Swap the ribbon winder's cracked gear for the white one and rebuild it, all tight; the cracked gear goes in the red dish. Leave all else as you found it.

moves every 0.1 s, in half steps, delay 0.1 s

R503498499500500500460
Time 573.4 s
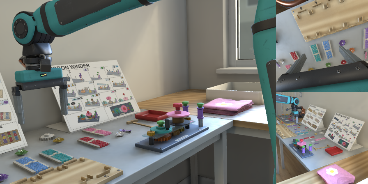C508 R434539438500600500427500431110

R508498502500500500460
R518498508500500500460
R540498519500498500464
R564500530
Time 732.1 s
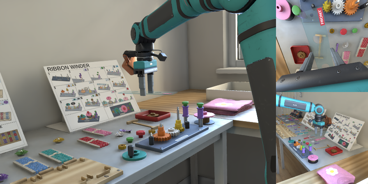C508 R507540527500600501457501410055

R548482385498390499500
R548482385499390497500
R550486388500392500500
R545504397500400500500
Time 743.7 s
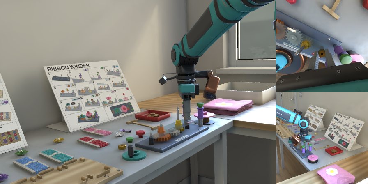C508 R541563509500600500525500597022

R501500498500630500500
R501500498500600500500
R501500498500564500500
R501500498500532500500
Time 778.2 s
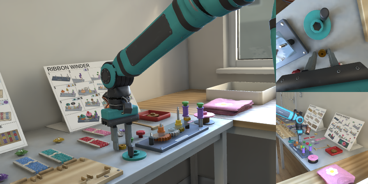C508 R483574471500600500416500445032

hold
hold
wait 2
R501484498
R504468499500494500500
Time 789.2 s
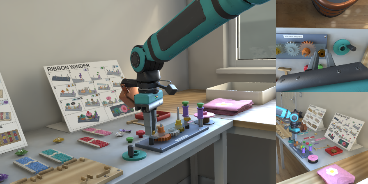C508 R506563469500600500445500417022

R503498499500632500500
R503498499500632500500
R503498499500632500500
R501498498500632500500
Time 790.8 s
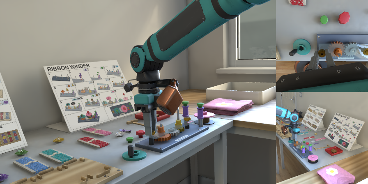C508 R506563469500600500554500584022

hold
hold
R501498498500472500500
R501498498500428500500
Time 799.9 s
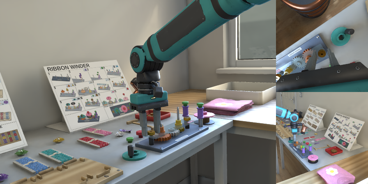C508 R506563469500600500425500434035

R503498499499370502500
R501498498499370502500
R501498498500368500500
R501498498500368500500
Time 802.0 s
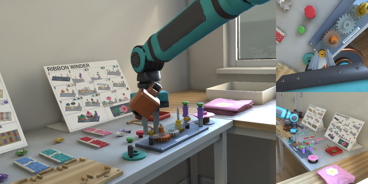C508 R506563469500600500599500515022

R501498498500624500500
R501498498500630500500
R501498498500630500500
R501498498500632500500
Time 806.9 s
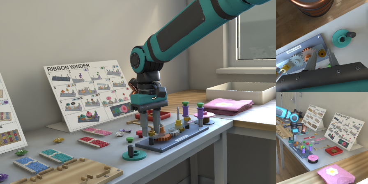C508 R506563469500600500425500434035

R501498498500368500500
R500498500499370502500
R500498500499370502500
R503498499500370500500
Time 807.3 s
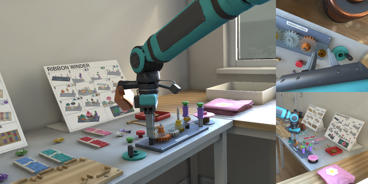C508 R506563469500600500507500400035

R503498499500368500500
R501496498500368500500
R501496498500368500500
R501498498500368500500
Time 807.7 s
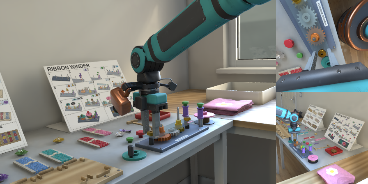C508 R506563469500600500577500436035

R501498498500368500500
R501498498500378500500
R501498498500404500500
R503498499501434498500
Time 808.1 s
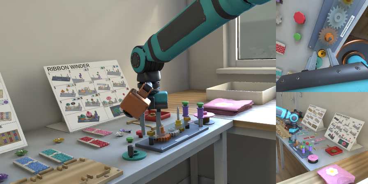C508 R506563469499600500600501506035

R502498501501466498500
R500498500500486500465
hold
hold
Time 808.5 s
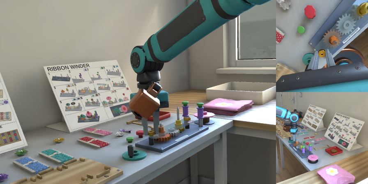C508 R506563469500600500598500521023

hold
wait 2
R501498498500546500500
R501498498500592500500
R501498498500626500500
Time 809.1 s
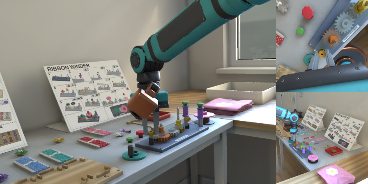C508 R506563469500600500600500498022

R501498498500632500500
R501498498500634500500
R501498498500634500500
R501498498500634500500
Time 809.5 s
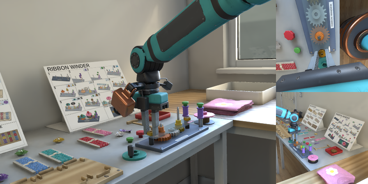C508 R506563469500600500566500425022

R501498498500632500500
R501498498500632500500
R501498498500634500500
R501498498500634500500
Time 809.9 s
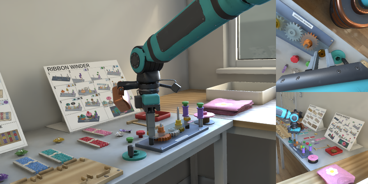C508 R506563469500600500490500400022

R501498498500634500500
R501498498500634500500
R501498498500634500500
R501498498500634500500
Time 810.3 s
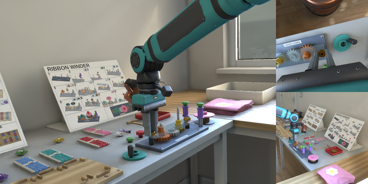C508 R506563469500600500420500440022

R501498498500634500500
R501498498500634500500
R503498499500634500500
R503498499500626500500
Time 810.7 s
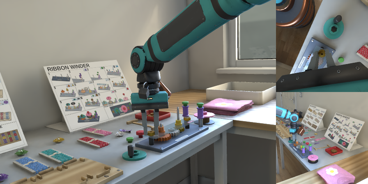C508 R506563469500600500402500519022

R503498499500594500500
R503498499500566500500
R503498499500558500500
R503498499500564500500
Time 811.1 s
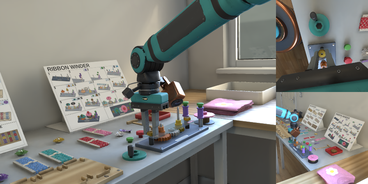C508 R506563469500600500424500565022

R503498499500562500500
R503498499500554500500
R503498499500540500500
R503498499500528500500
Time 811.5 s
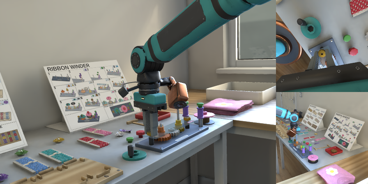C508 R506563469500600500447500585022

hold
hold
hold
R501498498500502500513
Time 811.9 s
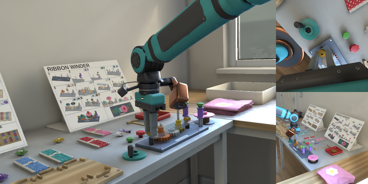C508 R506563469500600500454500589022

hold
hold
hold
R501494498
R503482499
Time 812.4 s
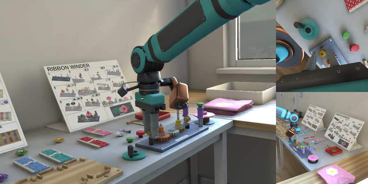C508 R506563469500600500455500589035

R502464501
R508436507500502500500
R517416518500504500540
R539418544500506500540
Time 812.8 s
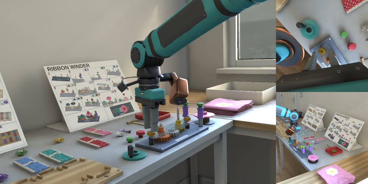C508 R507556470500600500455500590035

R564436570500510500540
R587462598500514500540
R602480616501518498540
R610490624501518498540
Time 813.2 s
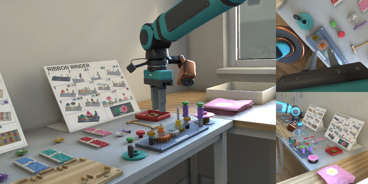C508 R516546481499600500460500592044

R611494627501520498533
R614494626501520498500
R614494626501520498500
R613494628501518498500
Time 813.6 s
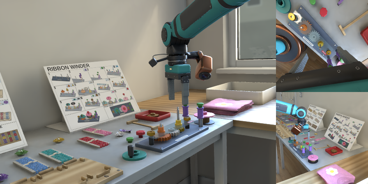C508 R537544506500600499473500596098

R610496624503518499500
R600508615503518499500
R587526598503516499500
R562554570501510498500
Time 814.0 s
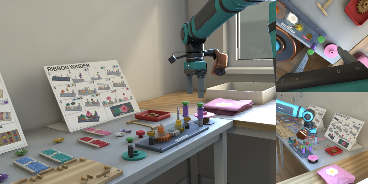C508 R554544525499600500482500598098

R539572544501506498500
R517570518
R507552504
R503526499
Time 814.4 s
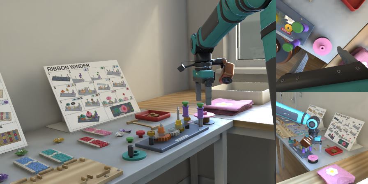C508 R563557535500600499487501599098

hold
hold
hold
hold
hold
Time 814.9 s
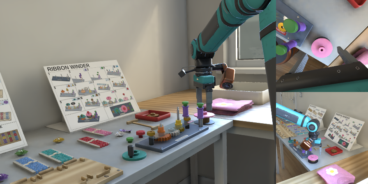C508 R563559535500600500487500599098

hold
R499496497
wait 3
R499508496
R499520496
R499540497
R501552498
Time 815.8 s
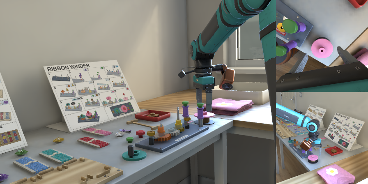C508 R563561535500600500487500599098

R501556498
R499550496
R499538497
R499528497
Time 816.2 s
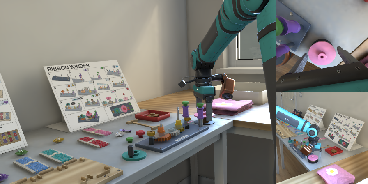C508 R563571535500600500487500599098

R501516498
hold
hold
hold
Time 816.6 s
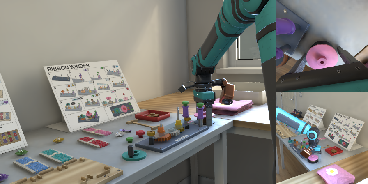C508 R563574535500600500487500599098

R501496498500500500460
R501496498500500500460
R499496497500500500460
R499498497
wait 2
R501496498502500501460
R501496498502500501490
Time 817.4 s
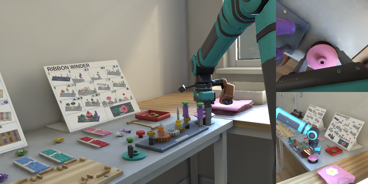C508 R563575535500600500487500599081

R501496498500500500490
R501496498500500500490
hold
hold
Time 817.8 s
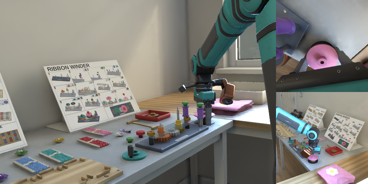C508 R563574535500600500487500599081

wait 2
R499486497
R499470497
R499440497
R501412498
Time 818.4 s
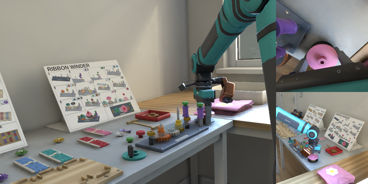C508 R563570535500600500487500599081

R499388496
R496376492500502500500
R482380478500506500500
R466394456500510500500
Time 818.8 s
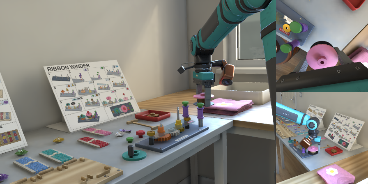C508 R563553534500600500488500599081

R442420425500518500500
R420444402500524500500
R406462387499528502500
R401472381499528502500
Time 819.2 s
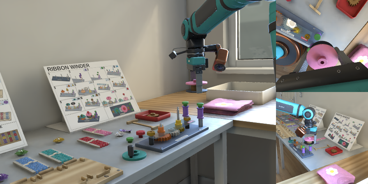C508 R552539522501600501500499600081

R409484388499526502500
R418500401499524502500
R437532426497518501500
R457562449497512501500
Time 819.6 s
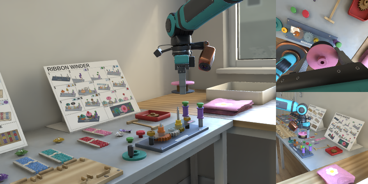C508 R535538501500600501517499599081

R479582473
R492582487500504500500
R497564495
R501542498
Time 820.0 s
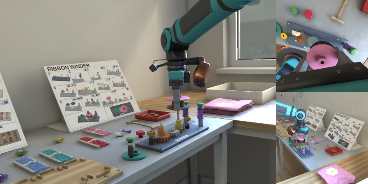C508 R532551498500600500520500598081

R501520498
hold
hold
hold
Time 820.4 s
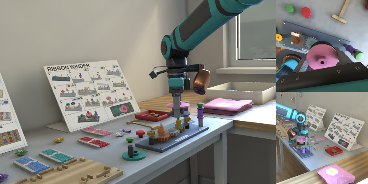C508 R532555498500600500520500598081

hold
R499498497
R499502497
R499506497
R499508497
R499510497
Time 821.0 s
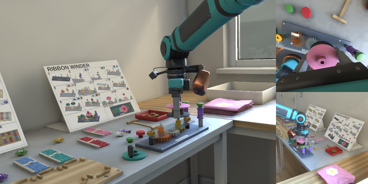C508 R531556498500600500520500598081

R499510497
R501510498
R501510498
R503510499
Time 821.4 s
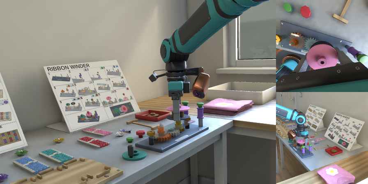C508 R531559498500600500520500598081

R500510500
R501510498
R501510498
R501510498
